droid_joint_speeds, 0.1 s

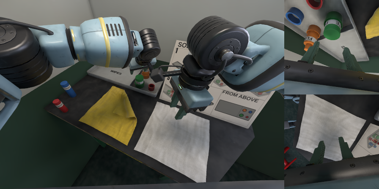R joints 118 35 -68 124 -81 104 -9, 396 -117 147, -1 6 -100, 99 15 0, 36. L joints 135 2 -107 71 74 -78 91, 662 6 111, 52 17 -84, -31 95 0, 61. Torso joints 334. Base. Camera 216 -2 432, 66 -2 -75, -3 -100 0

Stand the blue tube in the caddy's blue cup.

[0.02, 0.00, 0.02, 0.00, 0.02, 0.01, 0.00, 0.67, 0.24, 0.47, -0.12, 0.62, 0.04, -0.23, 0.51, 0.51, -0.010, 0.000, 0.000, 0.00]
